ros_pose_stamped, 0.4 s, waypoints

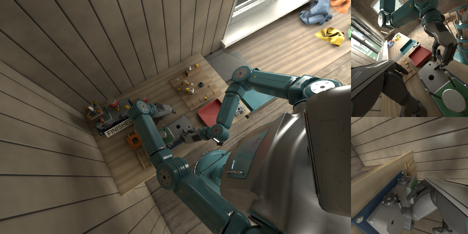R 390 -2 109, 55 -28 -79, 45 89 0, 12, tips 15 28 124, 16 66 125, 6 44 74. L 517 1 181, 0 0 -100, 41 91 0, 68, tips 15 10 124, 15 -103 124, 6 -44 74. Base. Camera 292 211 993, 21 -28 -94, -84 -55 -3
right_pose: {position: {x: 0.3900, y: -0.0016, z: 0.1086}, orientation: {x: 0.220, y: 0.919, z: -0.077, w: 0.317}}
right_gripper: {position: 0.0122}
right_thumb: {thumb_x: 0.0154, thumb_y: 0.0278, thumb_z: 0.1243}
right_index: {index_x: 0.0157, index_y: 0.0664, index_z: 0.1252}
right_middle: {middle_x: 0.0064, middle_y: 0.0435, middle_z: 0.0744}
left_pose: {position: {x: 0.5167, y: 0.0007, z: 0.1812}, orientation: {x: 0.212, y: 0.977, z: -0.001, w: 0.001}}
left_gripper: {position: 0.0682}
left_thumb: {thumb_x: 0.0150, thumb_y: 0.0100, thumb_z: 0.1237}
left_index: {index_x: 0.0154, index_y: -0.1029, index_z: 0.1244}
left_middle: {middle_x: 0.0065, middle_y: -0.0435, middle_z: 0.0744}
base: {forward: 0.0000, left: 0.0000, turn_left: 0.000}

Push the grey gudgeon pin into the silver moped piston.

right_pose: {position: {x: 0.3894, y: -0.0010, z: 0.0856}, orientation: {x: 0.229, y: 0.917, z: -0.080, w: 0.317}}
right_gripper: {position: 0.0125}
right_thumb: {thumb_x: 0.0155, thumb_y: 0.0278, thumb_z: 0.1243}
right_index: {index_x: 0.0156, index_y: 0.0667, index_z: 0.1252}
right_middle: {middle_x: 0.0064, middle_y: 0.0435, middle_z: 0.0748}
left_pose: {position: {x: 0.5166, y: 0.0006, z: 0.1812}, orientation: {x: 0.212, y: 0.977, z: -0.001, w: 0.001}}
left_gripper: {position: 0.0684}
left_thumb: {thumb_x: 0.0148, thumb_y: 0.0100, thumb_z: 0.1240}
left_index: {index_x: 0.0154, index_y: -0.1031, index_z: 0.1243}
left_middle: {middle_x: 0.0065, middle_y: -0.0433, middle_z: 0.0748}
base: {forward: 0.0000, left: -0.0001, turn_left: 0.000}
